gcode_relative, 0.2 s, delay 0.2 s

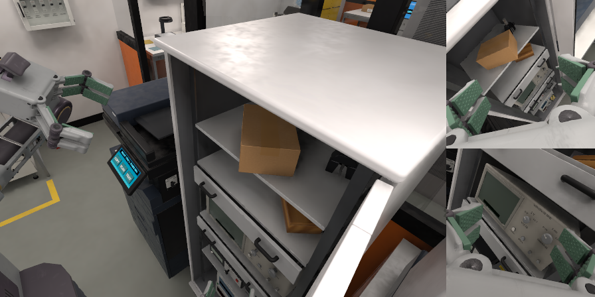R 528 -145 1039, 82 56 -12, 57 -78 24, 112. L 380 93 1554, 73 -44 -52, -60 -77 -20, 112. Camera 306 -345 1808, 50 59 -64, 78 -63 3

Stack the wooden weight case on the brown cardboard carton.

T1 G91 G1 X-0.1 Y-0.8 Z-0.1
T2 G91 G1 X11.5 Y-38.6 Z-21.5 A-0.4 B-1.1 C7.4 S112.0
